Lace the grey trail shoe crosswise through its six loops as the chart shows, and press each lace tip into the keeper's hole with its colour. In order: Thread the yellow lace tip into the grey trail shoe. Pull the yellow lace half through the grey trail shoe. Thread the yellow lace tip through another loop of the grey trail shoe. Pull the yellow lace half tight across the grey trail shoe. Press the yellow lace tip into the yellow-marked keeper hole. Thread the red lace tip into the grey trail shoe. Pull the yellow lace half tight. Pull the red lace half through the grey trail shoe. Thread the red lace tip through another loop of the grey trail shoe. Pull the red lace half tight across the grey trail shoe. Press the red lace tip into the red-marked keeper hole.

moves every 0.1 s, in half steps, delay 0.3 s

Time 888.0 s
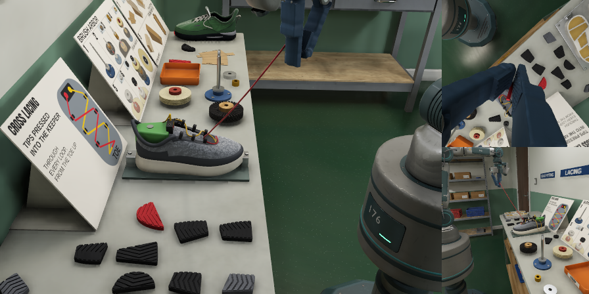C533 R538573429505599491417500445002e622515467

hold
R503498499500498500500
hold
hold
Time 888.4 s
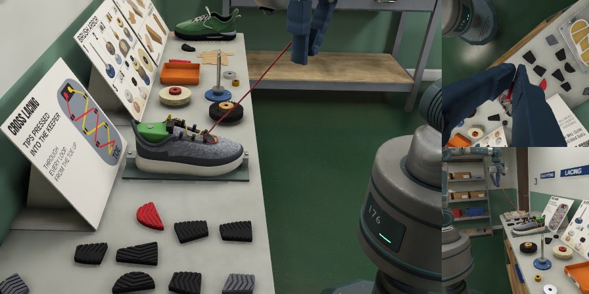C533 R539573429506599492418500443002e624515468

hold
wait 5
R523532526514480480500
R545564551526460460500
R550580559532452452500
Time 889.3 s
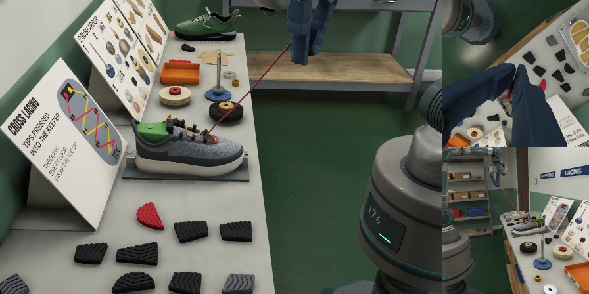C533 R539573429506599492418500442002e624515468

R552578561533450452500
R553576562532450453500
R550574562534450452500
R542574561535450452500
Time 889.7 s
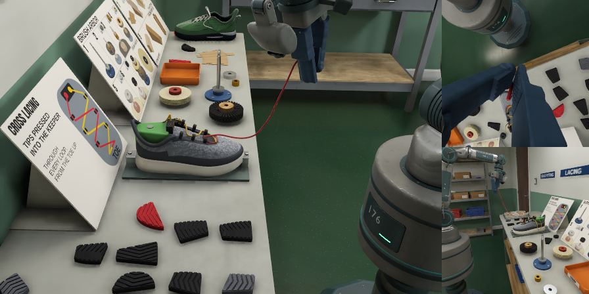C533 R546584437528596510437526427002e617517465

R533574560534450452500
R523576558532450452500
R513578555531450452500
R505580556532450452500
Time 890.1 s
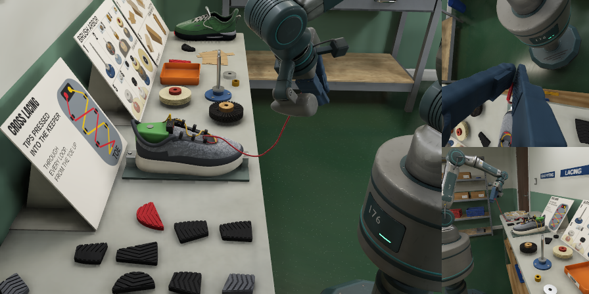C533 R557602452549571550487563423002e607520458

R499582552531450453500
R495582553531448453500
R493582551530448452500
R490584545530450454500
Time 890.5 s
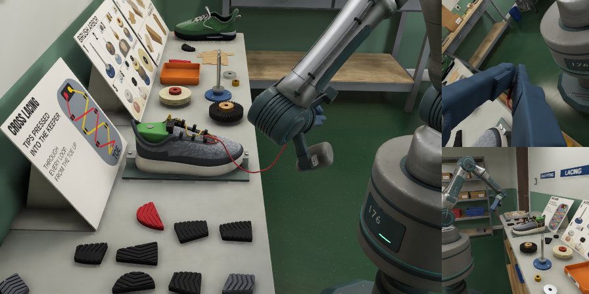C533 R559619464545538581537574444002e593529448

R484588537529450455500
R478590529526452456500
R473592522525456458500
R470594516524456458500
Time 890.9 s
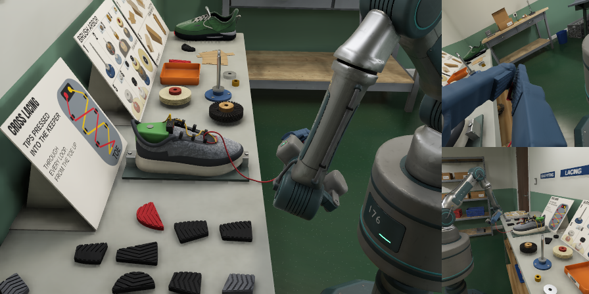C533 R557637474519504598576563482002e578545434

R468596513526456459500
R466594512524456460500
R465592509522460462500
R466588506516472471500
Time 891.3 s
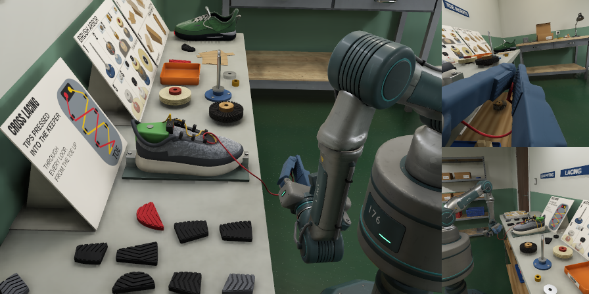C533 R550657478485483597591535521002e566570420

R464586503508482483500
R462582501504488489500
R462578500505490490500
R466574501505490491500
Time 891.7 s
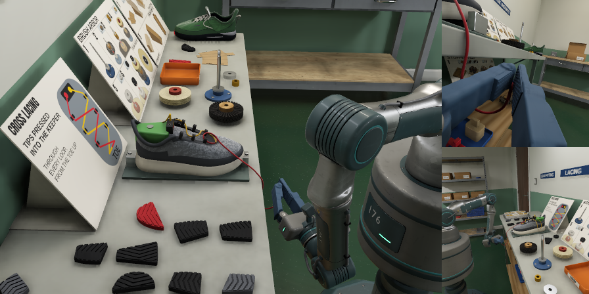C533 R542677479458475587589509546002e559597415

R469566500504492493500
R477558501501494496500
R484548502
R492526502
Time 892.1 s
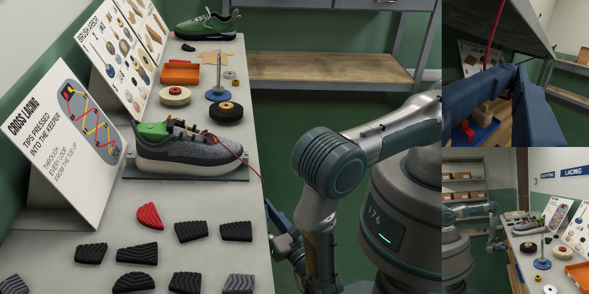C533 R534694479450475583586501552002e555615418

R497506501
hold
hold
hold
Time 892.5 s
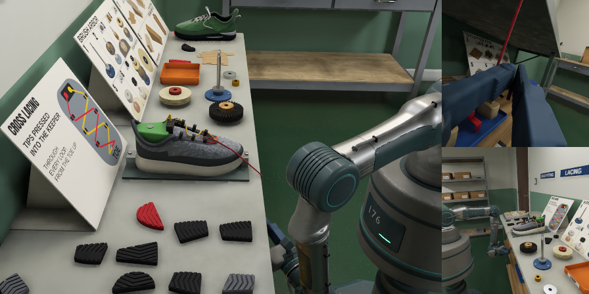C533 R531702479448475582585500553002e554625420

hold
R499500502
hold
hold
R500498500
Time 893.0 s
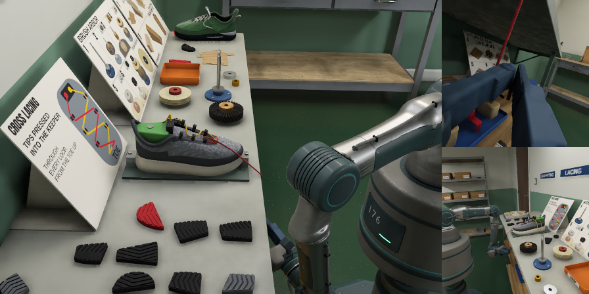C533 R531702479448475582584500553002e554624420

hold
hold
hold
hold
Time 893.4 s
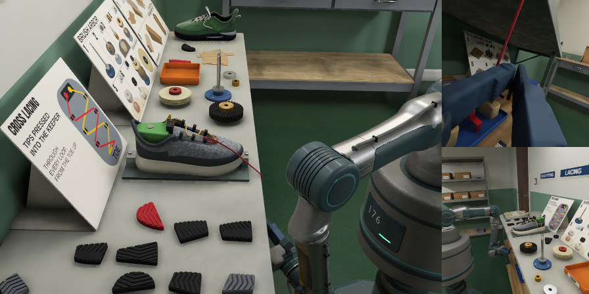C533 R531702479448475582585500553002e554624420

hold
hold
hold
hold
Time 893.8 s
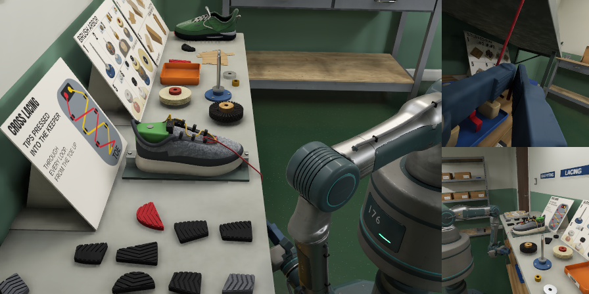C533 R531702479448475582585500553002e554624420

hold
hold
hold
hold
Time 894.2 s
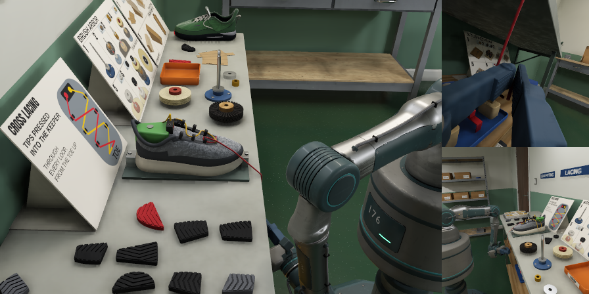C533 R531702479448475582585500553002e554624420

hold
hold
R502498501500500500514
R502498501500500500507
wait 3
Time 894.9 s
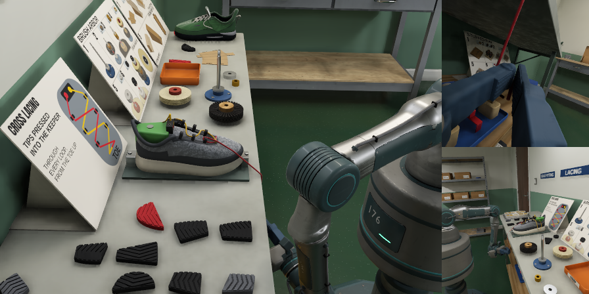C533 R531702479448475582585500553003e554624420

hold
hold
hold
hold
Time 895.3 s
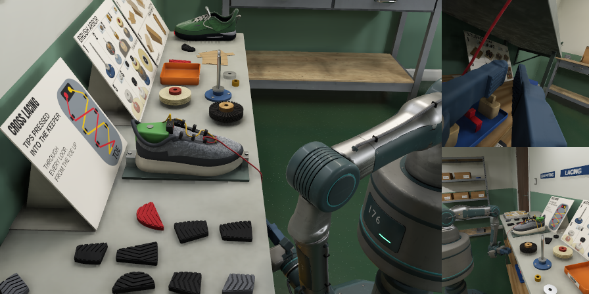C533 R531702479448475582585500553013e554624420

R512502489500500500505
R524506478
R529510471
R525510469500500500497
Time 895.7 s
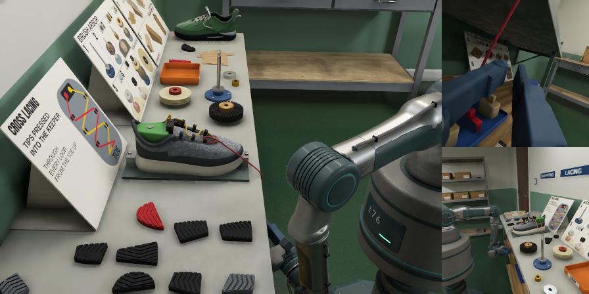C533 R531702479448475582585500553013e554624420

R523514465
R521516464
R520518461
R518516464
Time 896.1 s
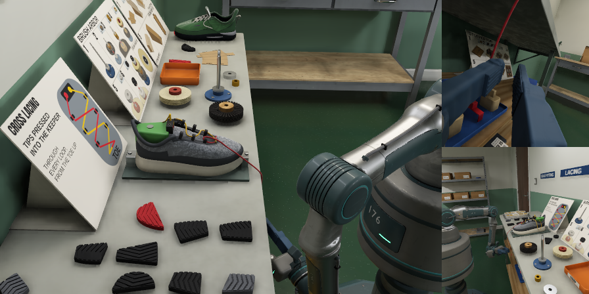C533 R536705473448475582584500554018e559627413

R511510479
hold
R500498500
hold
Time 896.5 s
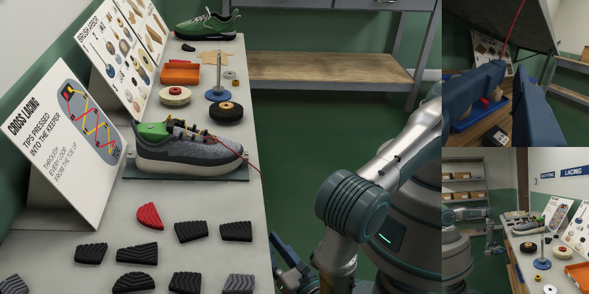C533 R540708465448475582584500554015e566631405

hold
R501498503
hold
R500498504
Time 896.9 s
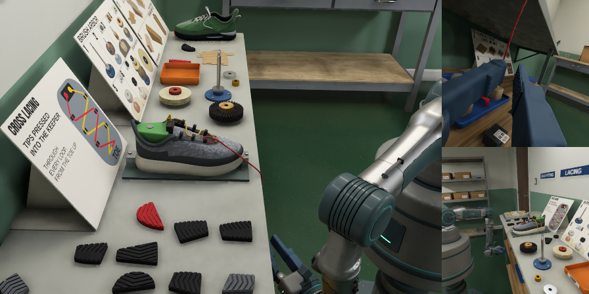C533 R541709463448475582584500554015e567631404

hold
hold
hold
hold
